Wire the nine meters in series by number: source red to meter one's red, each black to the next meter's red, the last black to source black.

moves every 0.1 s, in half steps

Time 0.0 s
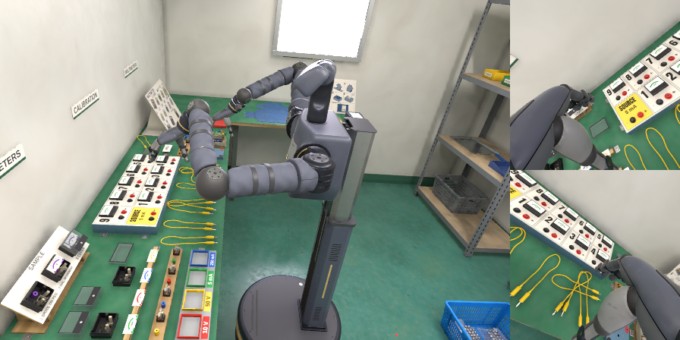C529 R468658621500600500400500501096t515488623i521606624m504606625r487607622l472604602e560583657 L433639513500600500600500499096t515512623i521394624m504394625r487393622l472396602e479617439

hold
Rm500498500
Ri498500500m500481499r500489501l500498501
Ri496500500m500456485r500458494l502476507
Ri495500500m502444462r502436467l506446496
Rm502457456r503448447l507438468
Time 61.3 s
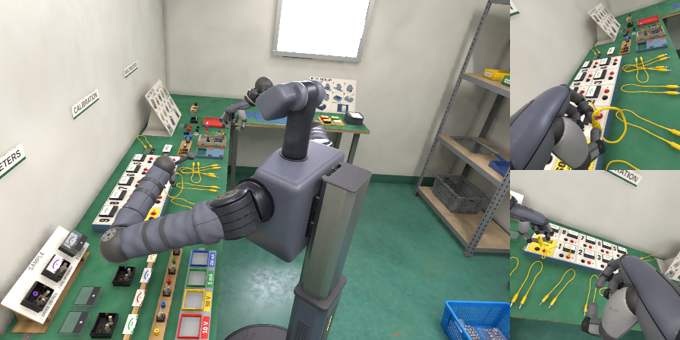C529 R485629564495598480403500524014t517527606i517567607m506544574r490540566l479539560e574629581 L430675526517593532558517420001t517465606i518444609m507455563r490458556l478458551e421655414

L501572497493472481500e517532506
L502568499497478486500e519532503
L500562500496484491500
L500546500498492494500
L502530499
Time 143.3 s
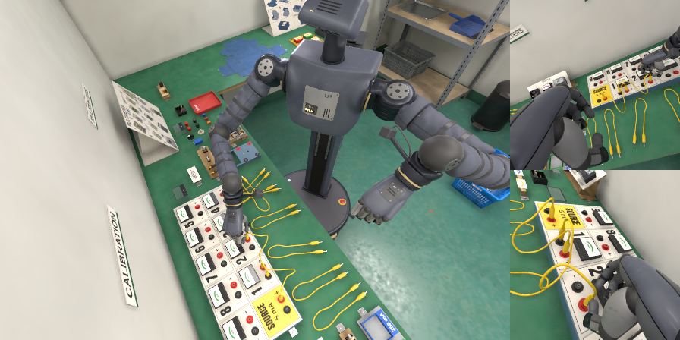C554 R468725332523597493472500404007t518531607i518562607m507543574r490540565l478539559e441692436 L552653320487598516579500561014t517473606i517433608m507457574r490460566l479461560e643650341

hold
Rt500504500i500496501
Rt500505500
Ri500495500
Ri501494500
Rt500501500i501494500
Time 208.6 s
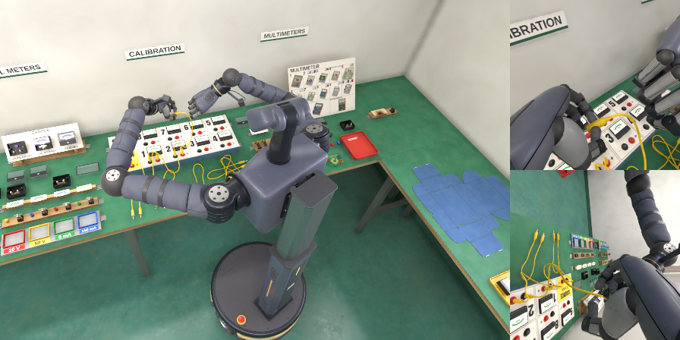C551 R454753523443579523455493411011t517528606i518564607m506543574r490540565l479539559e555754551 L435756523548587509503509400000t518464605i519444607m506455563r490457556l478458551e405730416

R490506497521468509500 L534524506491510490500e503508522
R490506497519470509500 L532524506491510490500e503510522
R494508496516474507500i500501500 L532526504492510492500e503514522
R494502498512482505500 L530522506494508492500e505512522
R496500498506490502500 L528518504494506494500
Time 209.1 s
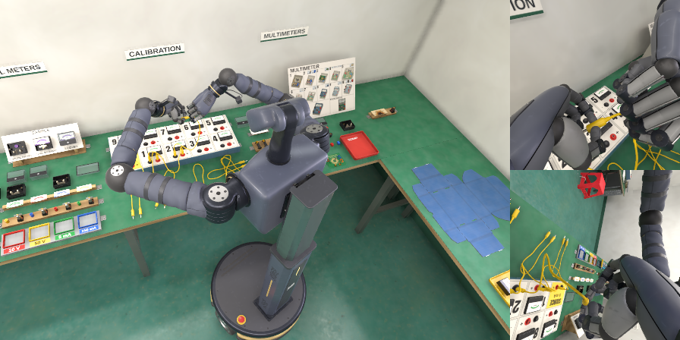C551 R451754522433571519478505403011t517529606i518566608m506543574r490540566l478539560e552755551 L444763524555583499494502400000t518464605i519444607m506455563r490457556l478458551e406733422

R500500498502496500500 L520514503496506496500
L512508501498504496500
L506504500
hold
hold
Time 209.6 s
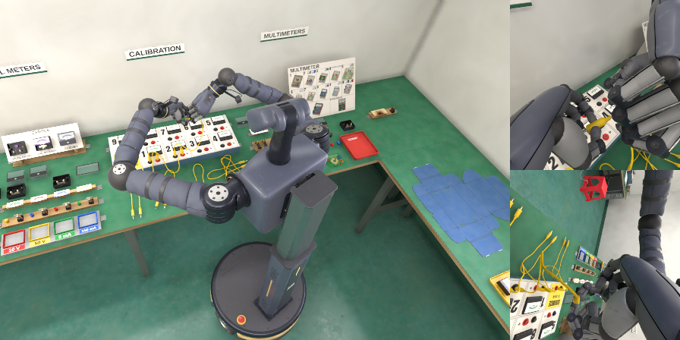C551 R451754522432571518480506402011t517529606i518566608m506543574r490540566l478539560e552755550 L447765524558582495492500400000t518464605i519444607m506455563r490457556l478458551e407734424

hold
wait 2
R496506504500496502500
R492514506498492504500
R488522509494488506500
R487526511494486506500
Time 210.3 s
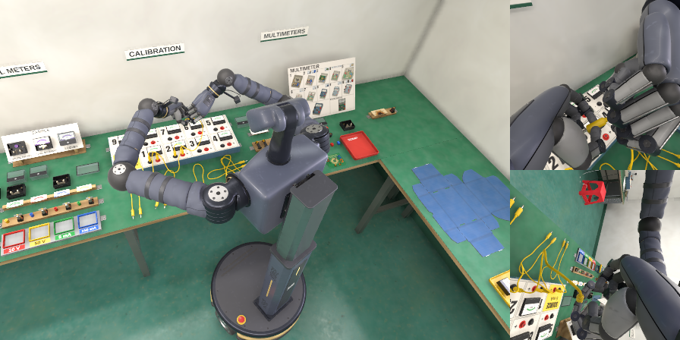C551 R449756523430570514484504401011t517529606i518566608m506543574r490540566l478539560e552758550 L447765524557582495492500400000t518464605i519444607m506455563r490457556l478458551e407734424

R488528509496490504500
R494524504496494502500
R500518502
R502510500
hold
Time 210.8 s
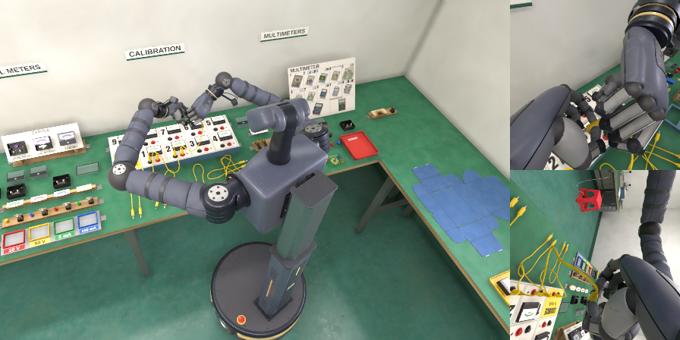C551 R448762524428568508490501401011t517529606i518566608m506543574r490540566l478539560e552762548 L447765524558582495492500400000t518464605i519444607m506455563r490457556l478458551e407734424

hold
R500500500
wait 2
R500500498
R500502498t500504500i500496500
Rt500505500i500495500
hold
Ri500495500
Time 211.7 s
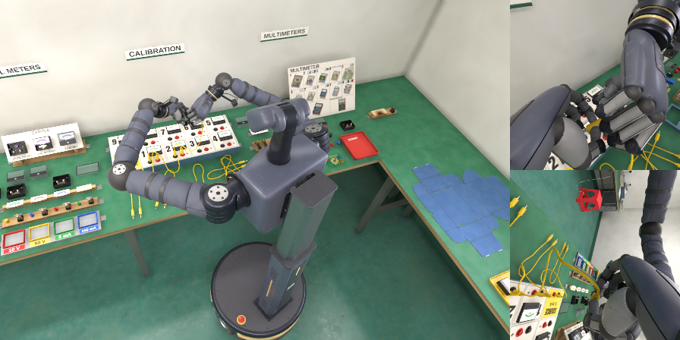C551 R448762524428568508490501401005t517533607i518562608m506543574r490540566l478539560e552762548 L447765524558582495492500400000t518464605i519444607m506455563r490457556l478458551e407734424

Rt500497500i500495500
Rt500496500i500495500
Ri501495500
Ri501495500
Rt500503499i500498498
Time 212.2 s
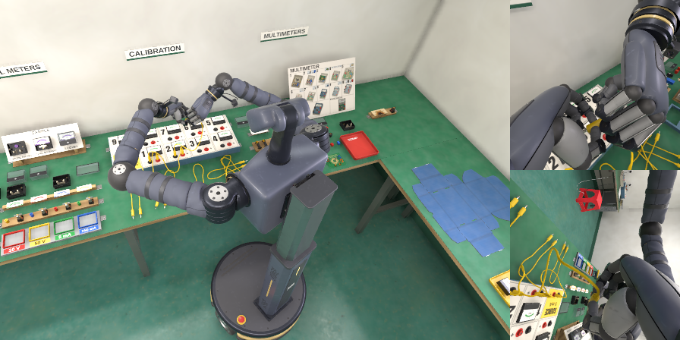C551 R448762523428568508490501401005t517529607i519556609m506543574r490540566l478539560e552762548 L447765524558582495492500400000t518464605i519444607m506455563r490457556l478458551e407734424

Rt501511496i501492494m500500498r500500498l501500498
Rt502518491i503486489m500500497r500500497
Rt503518490i504483488m500500497l501500497 Lt501483492i505519483
Rt502517490m500500497r500500497 L500500500
Rt502519490i504481488m500500497r500500497l501500498
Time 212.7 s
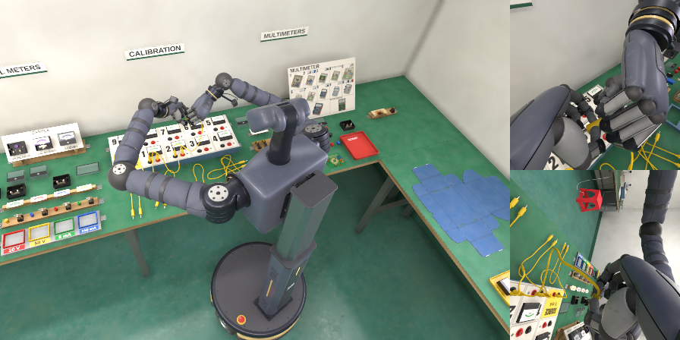C551 R448762524428569508490501401001t517534606i519556608m506544571r490540563l479539557e552762548 L447765524557582495492500400000t518464605i519444607m506455563r490457556l478458551e407734424

Rt502516491i504482489m500500497r500500497l500500498
Rt502514492i503484489m500500497r500500497l500500498
Rt502510494i503487491m500500497r500500497l500500498
Rt502512493i503485490m500500497l500501498
Rt501509495i502488492m500500497r500501497l500501498 Lt501487494i504515488
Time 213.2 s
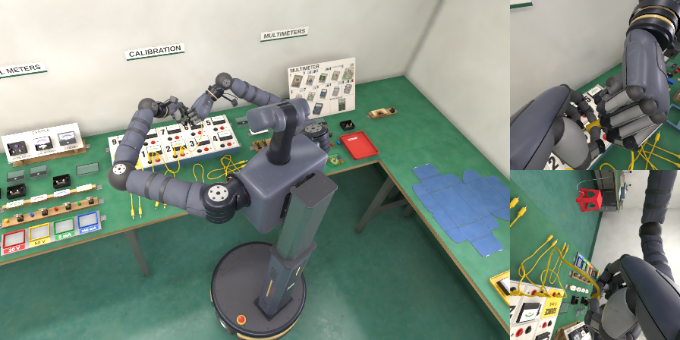C551 R448762524428568508490501401001t517534606i518556609m506544566r490540559l479540554e552762548 L447765524558582495492500400000t518464605i519444607m506455563r490457556l478458551e407734424

Rt502511494i503486491m500500497l500501498 Lt500496498i501506496
Ri502487491m500501498l500501498 Lt500501500i500499500
Rt501509495i501489492r500501499 Lt500502500i500498500
Rm500501499l500501499 Lt501503500i500497500
Rr499502499 Lt500505500i499497499
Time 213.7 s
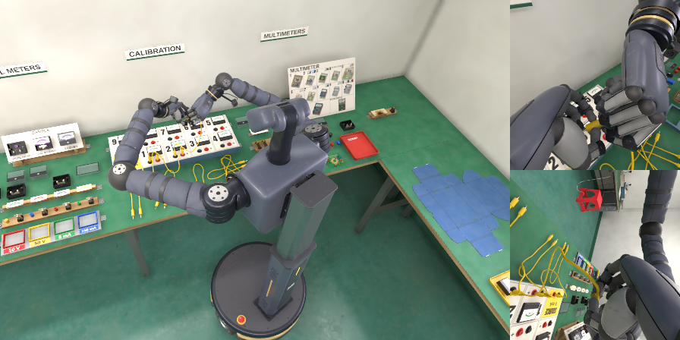C551 R448762524428568508490501401001t518534606i518556609m506545563r490541556l478541551e552762548 L447765524558582495492500400003t517466605i518441607m506455563r490457556l478458551e407734424

Lt500509501i499491500m500501505r500502504l501502503
Lt500506501m500501506r500501503l500501503
Lt500503501i499495501m500500506r500502507l500501504
Lm500500506r500500504l500501502
L498498500m500500505l501502504
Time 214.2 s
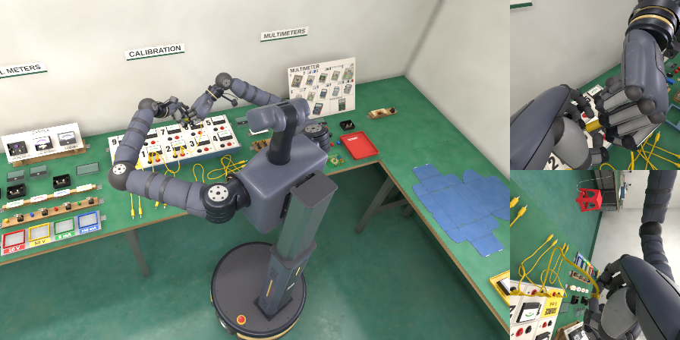C551 R448762524428568508490501401001t519534606i519556609m506545562r490543556l478542551e552762548 L447765524558582495492500400014t518473606i517433608m506456570r490459562l478460555e407734424

L492494500m500501504r500500502
L484490501r500500502l501501503
L464488504m500500501r500500502
L442486507m500500501r500500502l500500502
R502502502496506498500 L428488504500500502500
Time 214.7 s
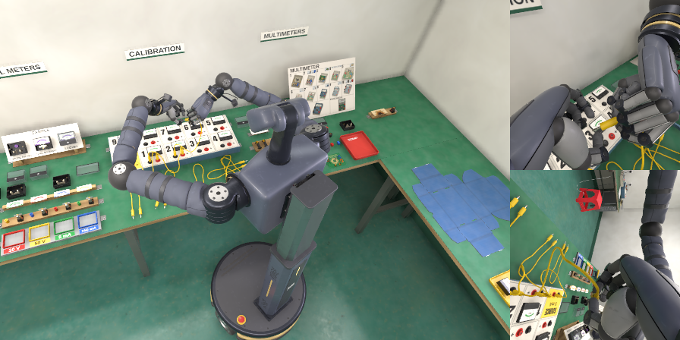C551 R448762524428568508490501401001t519534606i519556609m506545562r490543556l478542551e552762548 L440762525557582495492500400014t518473607i517433608m506457574r490459565l479461559e407734424

R504504506490512495500 L426488496498498504500r500501501
R506504508486520493500 L439488479498494506500
R508504508481526491500e510502501 L460482460499490510500e487478453
R510506507479528489500e522504503 L477478443499488514500e486470433
R510508507479528489500t499509495e522502503 L486474435499486514500
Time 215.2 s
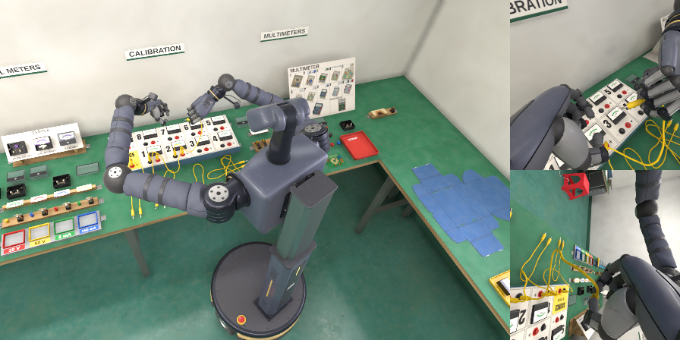C551 R450764526435575511471488405001t519534606i519556609m506545562r490543556l478542551e556763549 L425759518552586498498499400013t518473607i517433608m506457574r490460566l478461560e405730417

R509508510479530489500 L492476432499486514500
R509506512479530489500 L492478434499486514500
R509508512479530489500 L491478436499486514500
R509508512477530489500 L490476434497486514500
R511508509477530489500 L490476432497488514500
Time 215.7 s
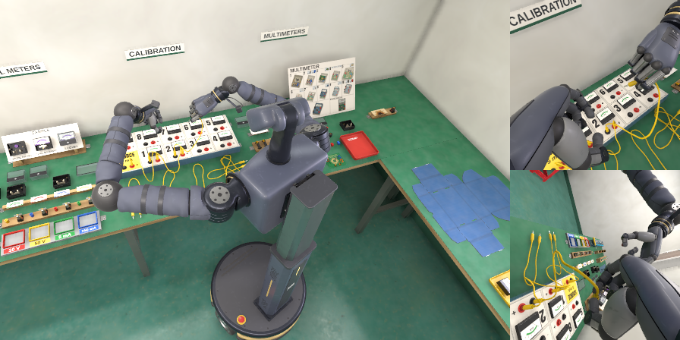C551 R452766528445583512447477418001t518534606i519556609m506545562r490543556l478542551e561764549 L423753502541591503511498401013t518473607i517433608m506457574r490460566l478461560e404725397

R511506511479530489500 L490476434497488514500
R509506512479528489500 L490478434497486514500
R509508512479528489500 L492478434499486514500
R509508512479530489500 L490478434499488514500
R509508512479530489500 L491476438499488514500
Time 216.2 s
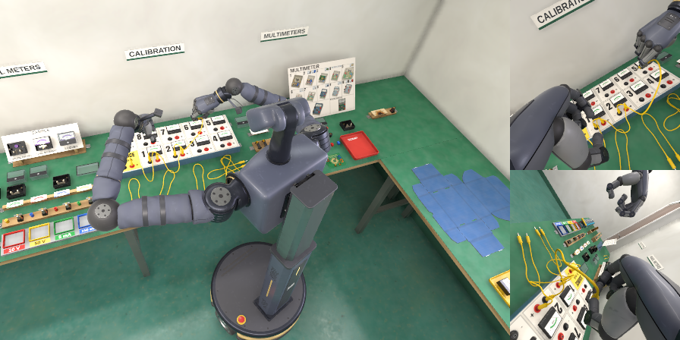C551 R455769532458590508423469444001t518534606i519556609m506545562r490543556l478542551e565764549 L419747483527596506524499403013t518473607i517433608m506457574r490460566l478461560e407723379

R509508512479530489500 L493480446497488510500
R509508512477530489500 L496486458496492508500
R509508514477530489500 L497492476498496506500
R509508514479530489500 L497496490
R509508514479530489500 L500498498
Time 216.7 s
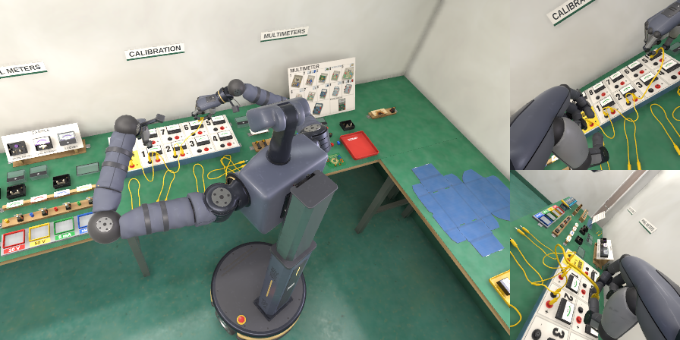C551 R458771534468595499409469474001t518534606i519556609m506545562r490543556l478542551e567765549 L418744474519598507531500405013t518473607i517433608m506457574r490460566l478461560e410723371

R509510512479528489500
R509512512479528489500
R509520512479530489500t500508496i503488492
R509534510477530489500
R506550508477530489500
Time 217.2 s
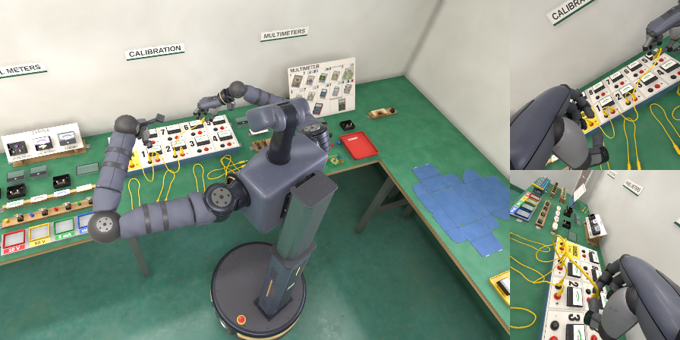C551 R460776537476596488403476505002t518534607i518556609m506545562r490543556l478542551e569767548 L418744474520598506531500405013t518473607i517433608m506457574r490460566l478461560e410723372

R504564508479530487500 L500500500
R502574508479528487500
R502578506479528489500
R504576506481528491500e509526485
R504570504486522493500
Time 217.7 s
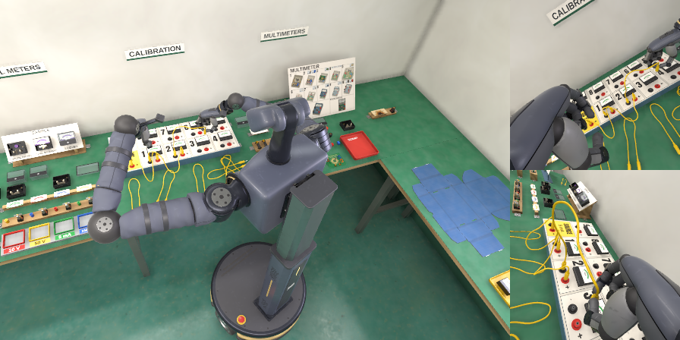C551 R461795538481595474407491534002t518534607i518556609m506545562r490543556l478542551e571774544 L418744474520598506531500405013t518473607i517433608m506457574r490460566l478461560e410723372

R502564504490514495500
R500550502494508496500
R500530502
R500514500
hold
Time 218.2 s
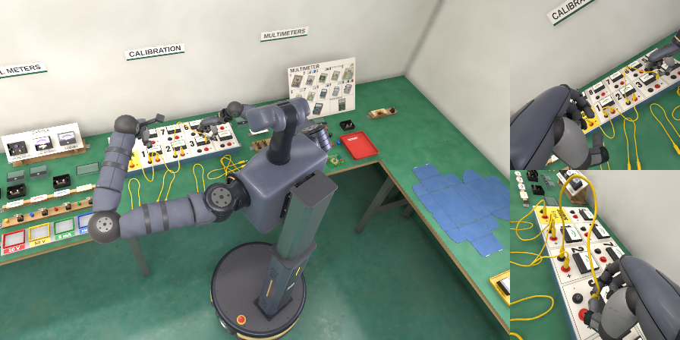C551 R462807539482594471409495541002t518534607i518556609m506545562r490543556l478542551e572779542 L418744474520598506531500405013t518473607i517433608m506457574r490460566l478461560e410723372

hold
hold
hold
hold
R502502500
R502510500
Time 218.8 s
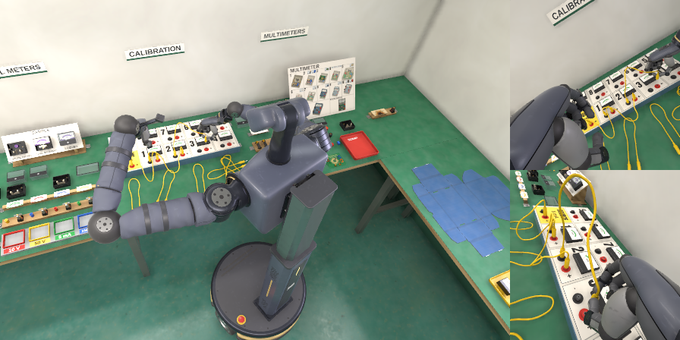C551 R462807539482594471409495541002t518534607i518556609m506545562r490543556l478542551e572779542 L418744474520598506531500405013t518473607i517433608m506457574r490460566l478461560e410723372

R502520502
R500530502
R500532500
R500524500500502502500
R502514500
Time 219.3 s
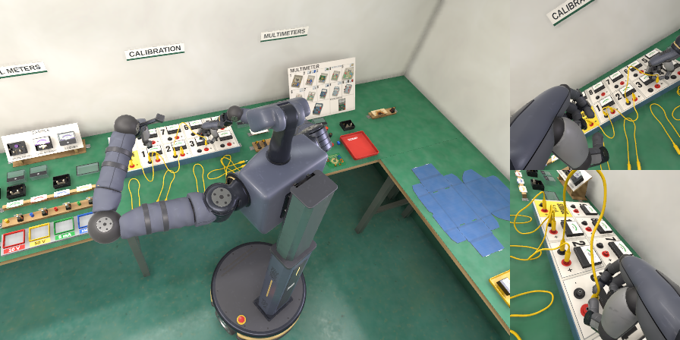C551 R462813539481594471409495542002t518534607i518556609m506545562r490543556l478542551e573781540 L418744474520598506531500405013t518473607i517433608m506457574r490460566l478461560e410723372

R502506500500500500500
hold
hold
hold
R500500500
R498504500
